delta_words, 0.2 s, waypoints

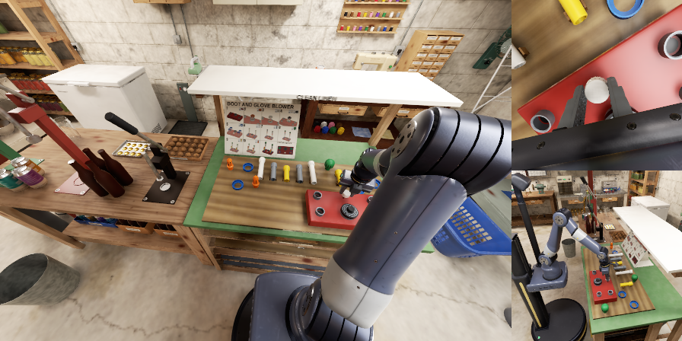R 387 599 429, 6 98 16, 93 0 -37, 31. Base. Camera 703, 0 73 68, 100 0 0

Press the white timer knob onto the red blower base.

R left 1 down 7 away 1 close 31 B500500500
